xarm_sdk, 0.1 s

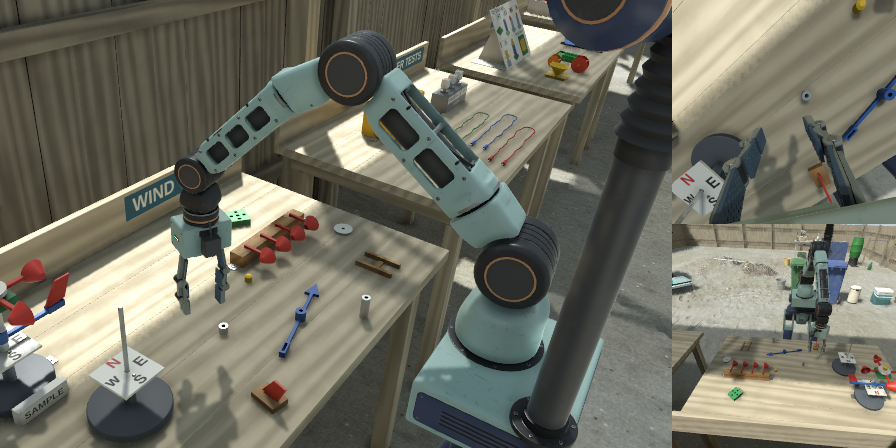R 574 58 131, 1 -1 -100, -42 -91 0, 61. Base. Camera -87 819 919, 39 -76 -52, -86 -50 9
arm.set_servo_cartesian([573.7, 58.4, 131.0, 179.9, -0.5, -24.9])
arm.set_gripper_position(373)
base.move(0.0, 0.0, 0.0)

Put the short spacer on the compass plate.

arm.set_servo_cartesian([574.4, 22.0, 104.1, 179.8, -0.5, -7.9])
base.move(-0.1, 0.0, 0.0)
